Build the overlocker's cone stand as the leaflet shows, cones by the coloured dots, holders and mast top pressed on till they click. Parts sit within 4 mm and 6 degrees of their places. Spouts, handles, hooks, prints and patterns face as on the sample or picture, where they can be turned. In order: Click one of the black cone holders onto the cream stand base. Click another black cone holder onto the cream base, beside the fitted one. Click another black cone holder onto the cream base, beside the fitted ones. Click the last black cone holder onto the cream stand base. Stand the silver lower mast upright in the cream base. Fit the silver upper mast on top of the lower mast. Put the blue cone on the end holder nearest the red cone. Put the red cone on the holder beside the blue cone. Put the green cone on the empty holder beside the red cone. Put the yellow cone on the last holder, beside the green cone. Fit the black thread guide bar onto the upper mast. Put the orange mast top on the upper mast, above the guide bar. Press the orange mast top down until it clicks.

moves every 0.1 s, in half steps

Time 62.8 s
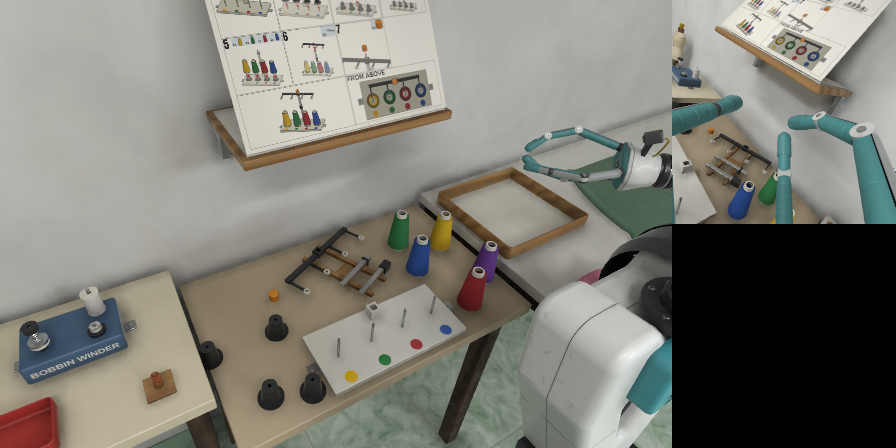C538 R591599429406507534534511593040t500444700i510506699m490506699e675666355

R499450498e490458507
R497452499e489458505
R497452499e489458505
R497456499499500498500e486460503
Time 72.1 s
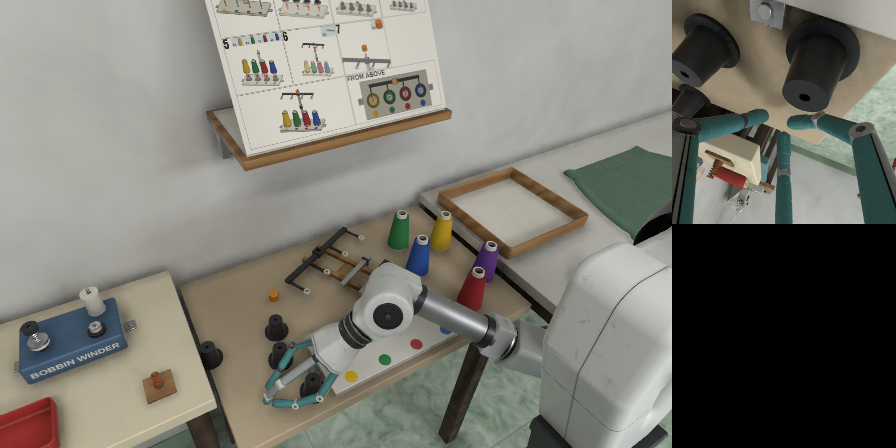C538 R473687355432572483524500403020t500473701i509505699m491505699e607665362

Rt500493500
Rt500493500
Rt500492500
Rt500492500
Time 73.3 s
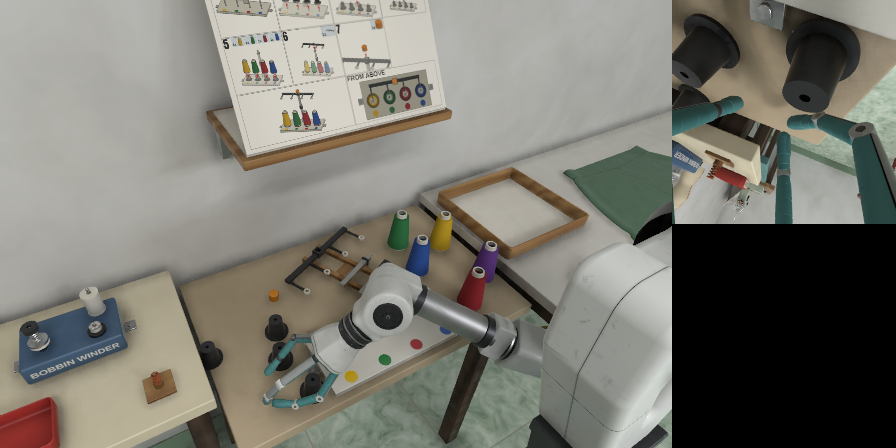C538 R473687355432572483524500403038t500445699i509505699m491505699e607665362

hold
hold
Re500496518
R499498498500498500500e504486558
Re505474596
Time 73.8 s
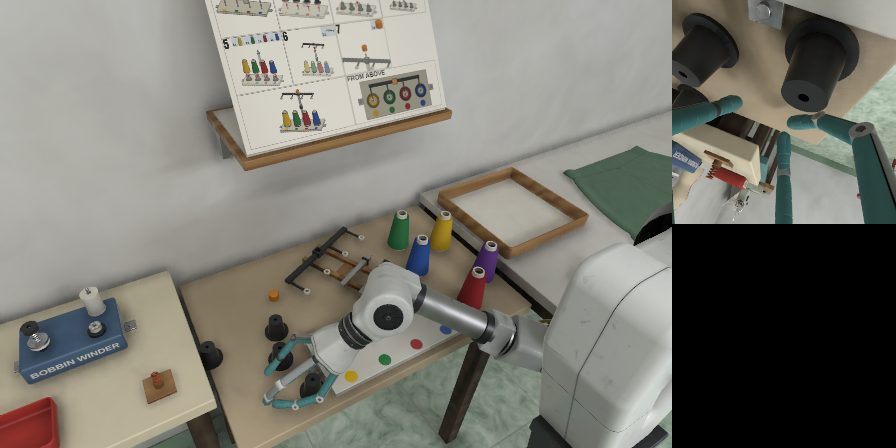C538 R473687355433572483524500403039t500444699i509505699m491505699e607665365

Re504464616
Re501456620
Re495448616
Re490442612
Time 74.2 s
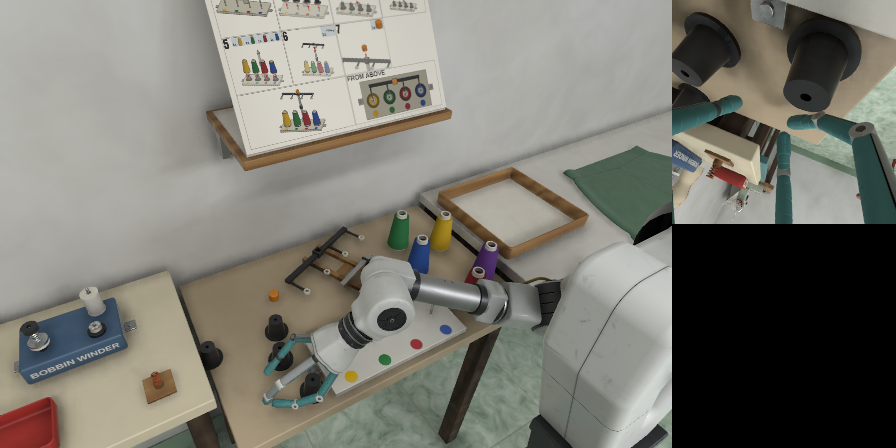C538 R473687355432572483524500403039t500444699i510505699m491505699e607658385

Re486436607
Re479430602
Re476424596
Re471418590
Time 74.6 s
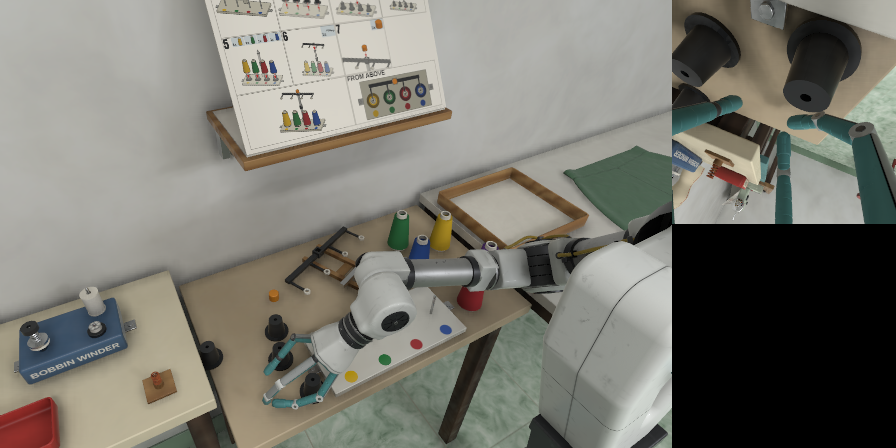C538 R473687355432572483524500403039t500444699i510505699m491505699e604647403

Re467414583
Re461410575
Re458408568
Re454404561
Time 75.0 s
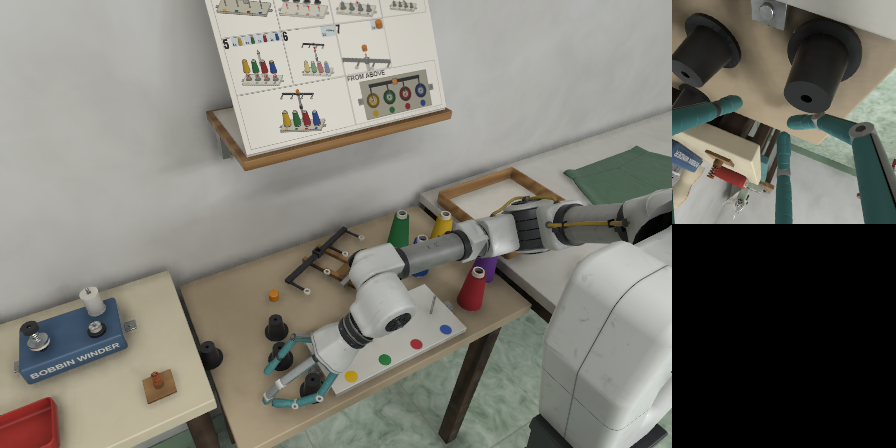C538 R473687355432572483524500403039t500444699i510505699m491505699e597632416

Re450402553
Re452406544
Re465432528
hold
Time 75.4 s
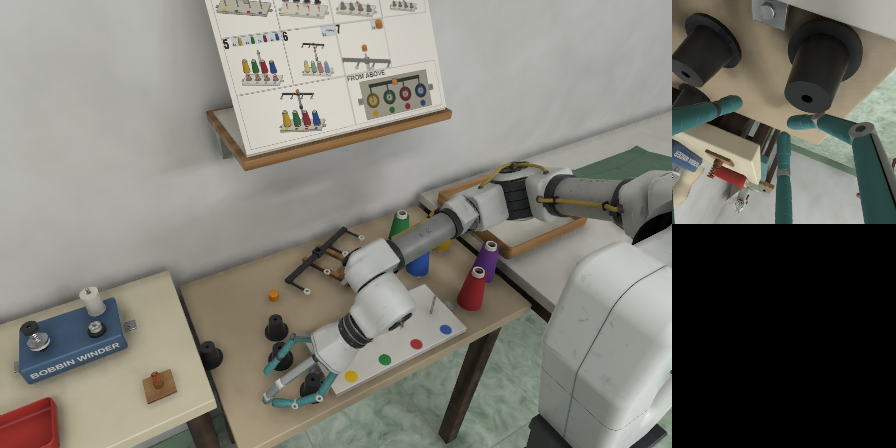C538 R473687355432572483524500403039t500444699i510505699m491505699e589617424

hold
hold
hold
R501490497
R503478496
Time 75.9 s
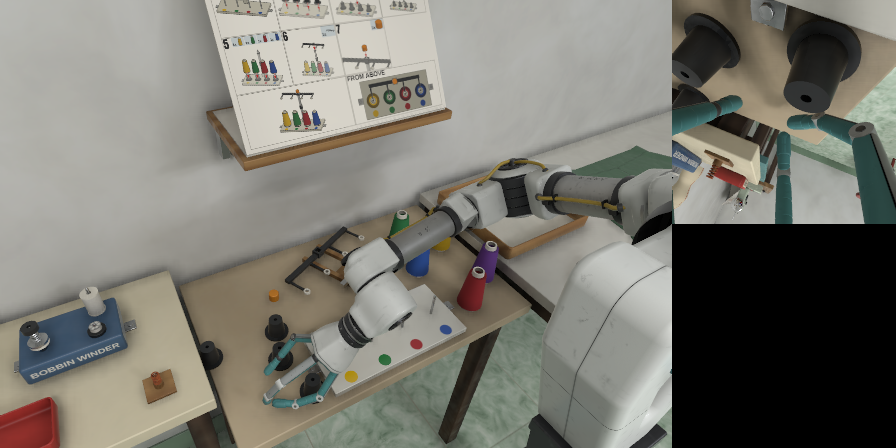C538 R473687355433572483525500403039t500444699i510505699m491505699e589615424

R511464499
R523452502e519474520
R550444507e541466529
R577442511e562464536
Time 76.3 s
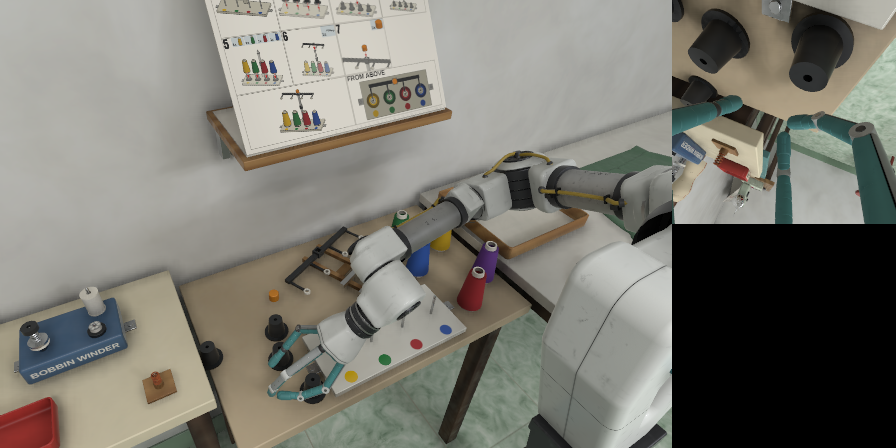C538 R477680356432572483525500403039t500444699i510505699m491505699e592612427

R593452512e579470534
R593466512e584476530
R575486512e570486519
R555502507
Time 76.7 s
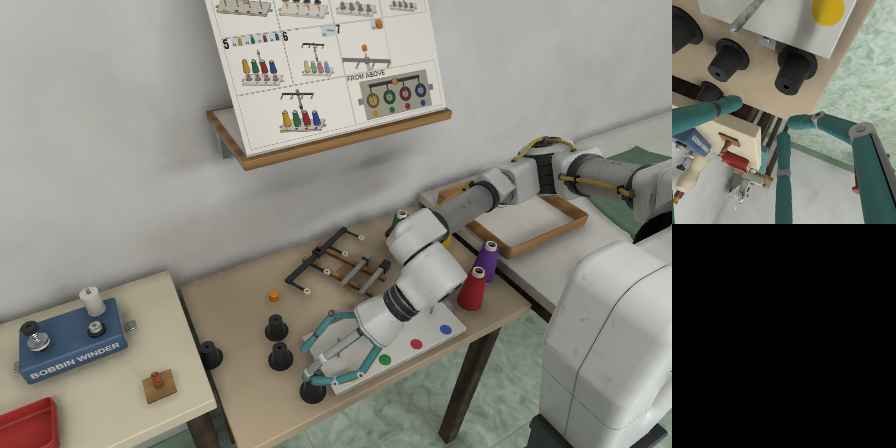C538 R493673359432572483525500403039t500444699i510505699m491505699e605607432

R530514503
R513516500
R504512498
hold
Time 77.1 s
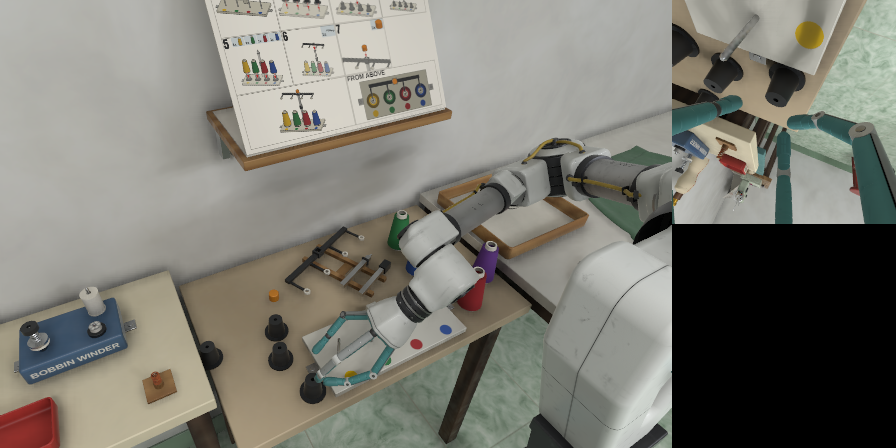C538 R497675359432572483525500403039t500444699i510505699m491505699e609609433

hold
hold
R496512496501502497500t500503500i498499500m502499500
R491526495t500505500
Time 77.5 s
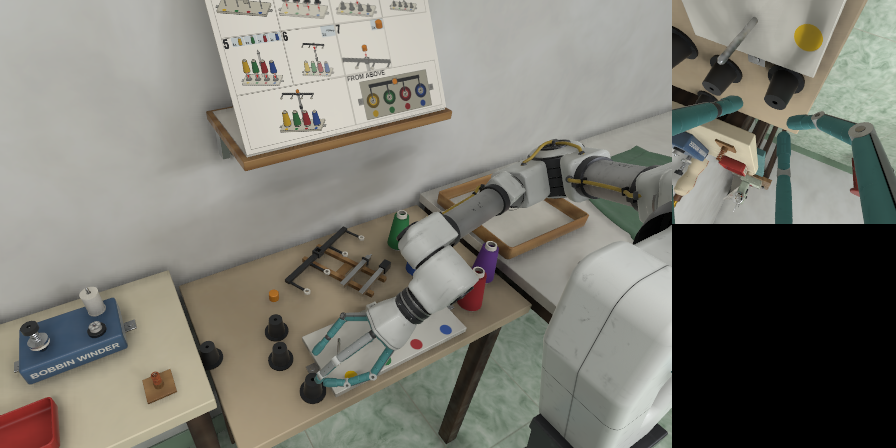C538 R497677359433572483524500403037t500446699i509505699m491505699e609609432

R487538495t500505500e493518490
R487540495t500505500e493518490
R487538495t500505500e494516492
R488534495t500505500e496516491
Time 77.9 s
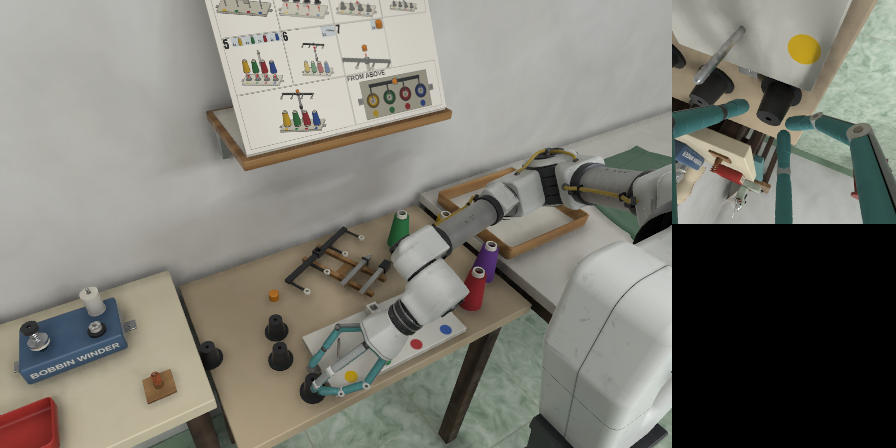C538 R494684359433572483524500403031t500452699i508504699m492504699e607613431

R491528495t500505500e498514492
R494520496t500505500e500510496
Rt500505500
Rt500505500
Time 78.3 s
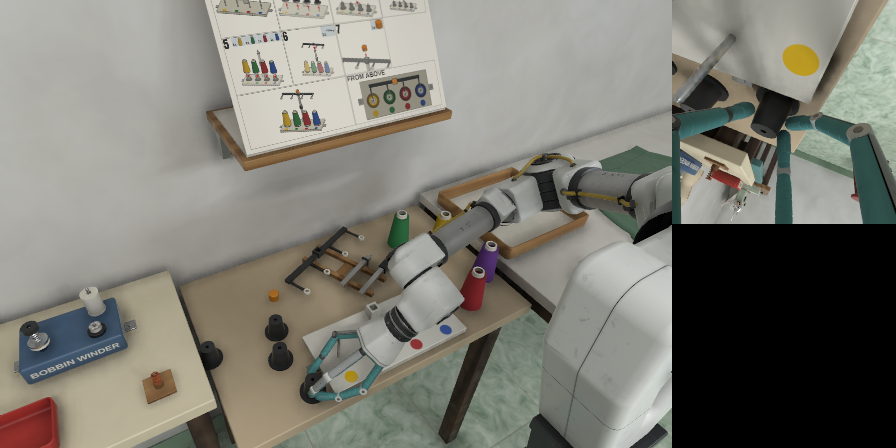C538 R493687359433573484524500403027t500458699i508504699m492504699e606615429

Rt500505500
R498498496t500505500
Rt500505500
Rt500505500
Rt500504499i495497498m505497498
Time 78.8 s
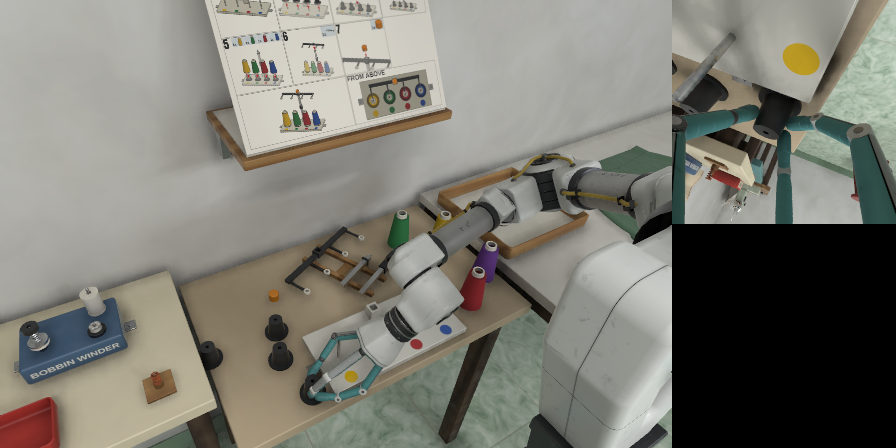C538 R493687359433573484524500403023t500465700i507505699m493505699e606615429

Rt500508498i488492495m512493495
Rt500513497i483489492m517489492
Ri486491493m514491493
R499492498t500514497i485490493m514491494
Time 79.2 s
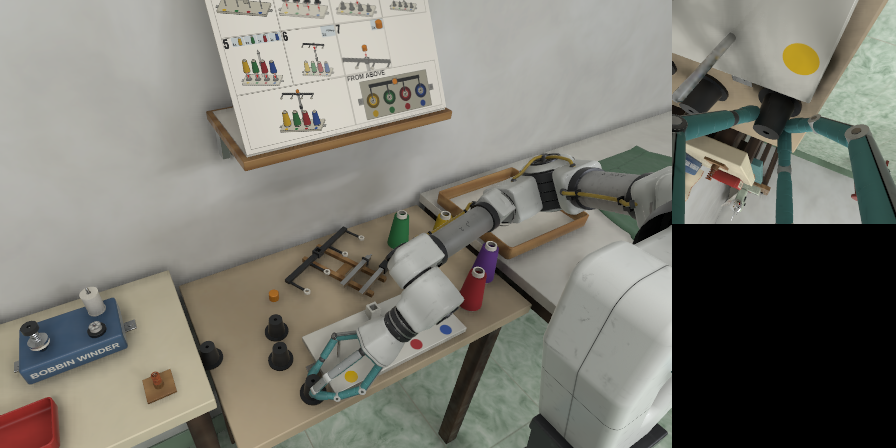C538 R493687359433573484524500403018t500466699i504503698m496503698e606615429

R499482498
R503464501m515491493
R506446508e509464518
R520430528m515490493e528442529
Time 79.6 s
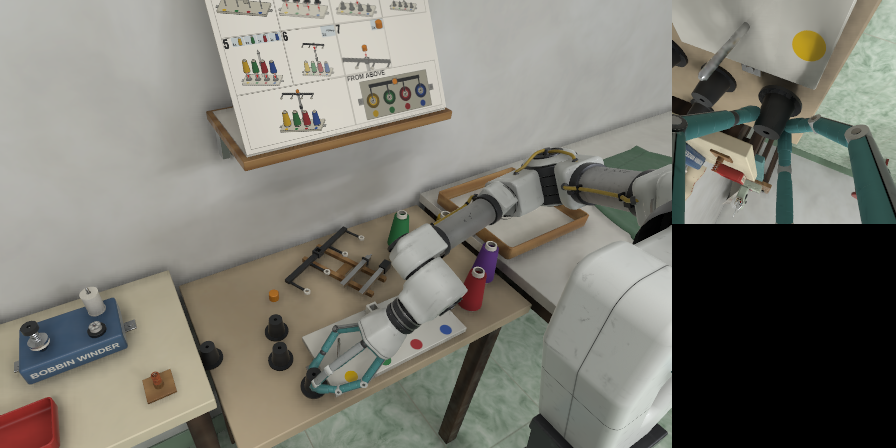C538 R494683359433572484524500403018t500466699i504504698m496503698e607613430

R533418548e549422536
R546418566e572412538
R551424573e581410534
R545446565
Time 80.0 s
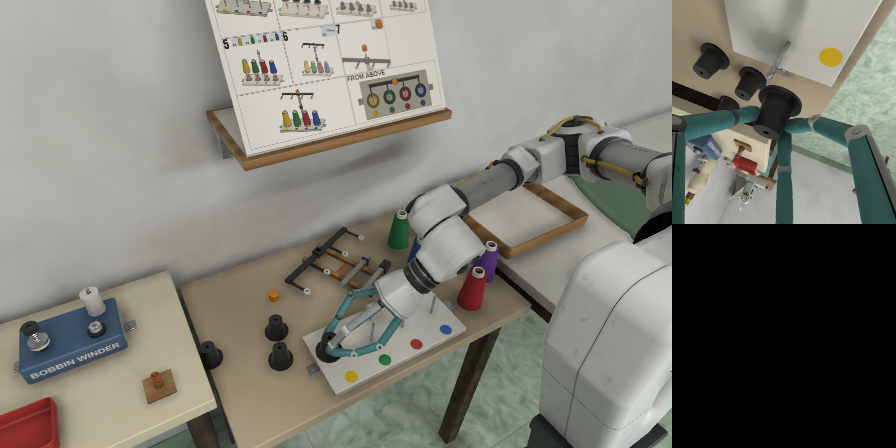C538 R502668371433573484524500403017t500466699i504504698m496503698e616599437

R536468551
R522492531
R512508514
hold
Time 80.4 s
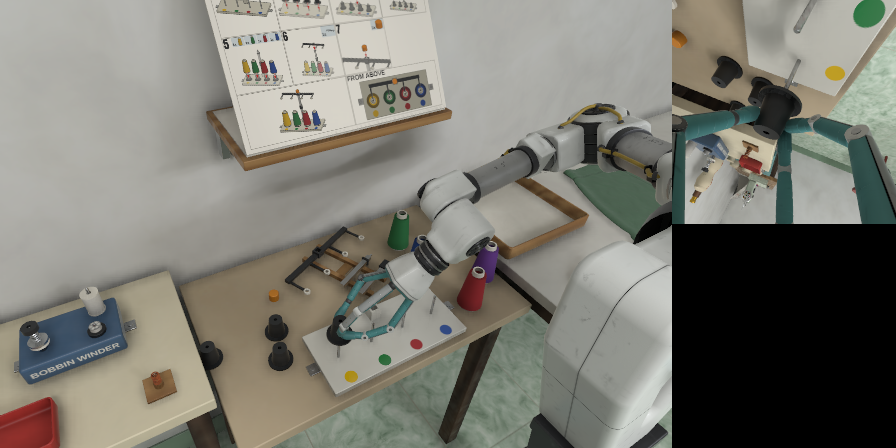C538 R506666377433572483524500403017t500466699i504504698m496503698e625593438

R499506498501500497500
hold
hold
hold
R498506496
